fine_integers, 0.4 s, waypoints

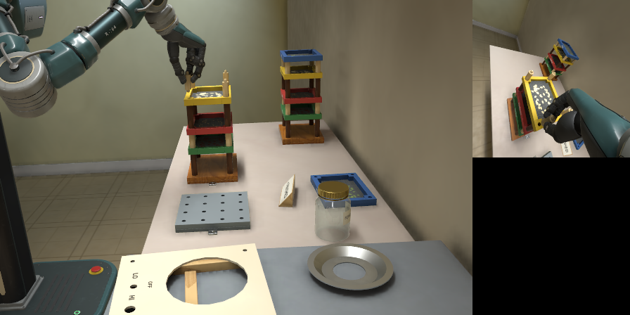R 504 -123 276, 0 0 -100, 72 69 0, 6, tips 15 37 124, 24 56 126, 5 59 125, -10 43 56, -22 42 51. Base. Camera 604 -1280 469, 1 94 -33, 100 -3 -4
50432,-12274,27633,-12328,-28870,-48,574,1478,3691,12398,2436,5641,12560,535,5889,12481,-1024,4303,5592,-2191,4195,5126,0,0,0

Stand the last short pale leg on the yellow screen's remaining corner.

50370,-12242,26419,-12326,-28868,-46,0,1760,5436,11724,2166,4663,12185,535,5083,12097,-1073,4348,5543,-2129,4133,5209,5,21,1
